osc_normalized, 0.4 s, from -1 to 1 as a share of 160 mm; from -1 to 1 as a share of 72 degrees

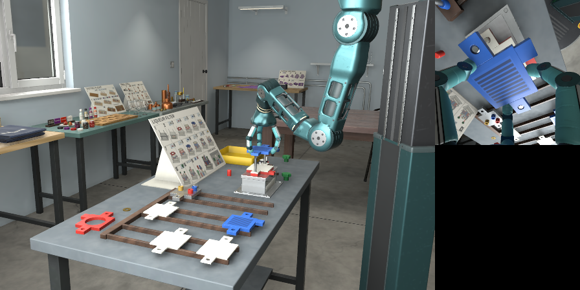R 277 -296 957, 0 0 -100, 1 100 0, 83, tips 0 -57 152, 34 20 152, -45 26 152. Base. Camera 615 1201 1316, -11 -97 -22, -99 11 1

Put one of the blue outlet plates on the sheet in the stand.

[-0.001, 0.003, -0.059, 0.000, 0.000, 0.000, 0.08, 0.000, 0.000, 0.000, -0.006, 0.000, 0.000, 0.000, 0.000, 0.000, 0.000, 0.000, 0.000]
